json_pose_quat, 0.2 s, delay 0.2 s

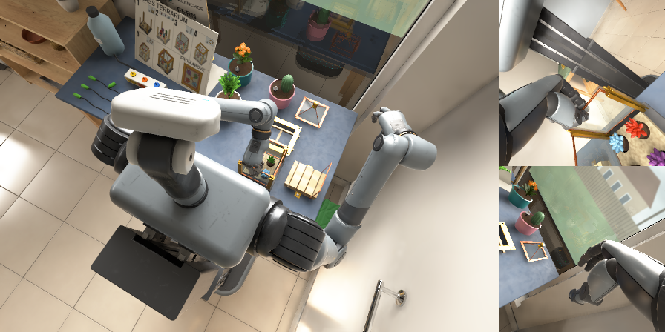R 543 -341 1173, 33 -8 -94, 80 54 24, 51, tips 17 13 123, 27 80 124, 6 80 124, -13 40 66. L 286 -38 1016, -14 -33 -93, 99 -2 -14, 0, tips 16 -38 123, 24 -51 125, 6 -52 124, -14 -43 56. Base. Camera -15 -147 1924, 31 14 -94, 47 -88 3
{"right": {"position": [0.543, -0.341, 1.173], "rotation": [0.166, 0.475, 0.863, 0.048], "gripper": 0.051, "thumb": [0.017, 0.013, 0.123], "index": [0.027, 0.080, 0.124], "middle": [0.006, 0.080, 0.124], "ring": [-0.013, 0.040, 0.066]}, "left": {"position": [0.286, -0.038, 1.016], "rotation": [0.069, 0.694, 0.696, -0.168], "gripper": 0.000, "thumb": [0.016, -0.038, 0.123], "index": [0.024, -0.051, 0.125], "middle": [0.006, -0.052, 0.124], "ring": [-0.014, -0.043, 0.056]}, "base": [0.000, 0.000, 0.000]}

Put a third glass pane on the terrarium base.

{"right": {"position": [0.543, -0.341, 1.174], "rotation": [0.167, 0.474, 0.863, 0.048], "index": [0.026, 0.080, 0.124]}, "left": {"position": [0.286, -0.038, 0.998], "rotation": [0.071, 0.694, 0.697, -0.167], "thumb": [0.021, -0.065, 0.111], "index": [0.023, -0.033, 0.117], "middle": [0.006, -0.041, 0.118], "ring": [-0.013, -0.043, 0.056]}}
